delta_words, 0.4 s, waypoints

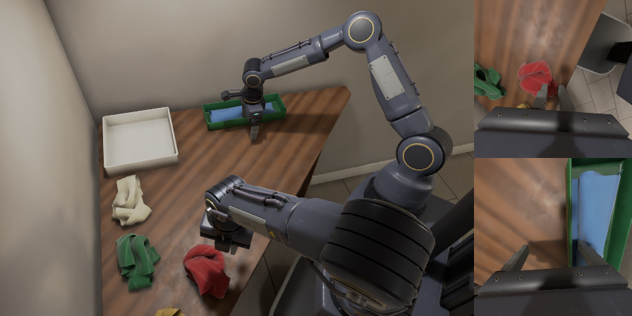R 76 850 822, 0 100 0, -26 0 97, 100. L 7 757 328, 1 100 0, 97 -1 -26, 22. Base. Camera 889, 3 78 62, 100 -4 0

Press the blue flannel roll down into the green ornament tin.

R left 4 away 15 L right 0 tipaway 0 B500500500
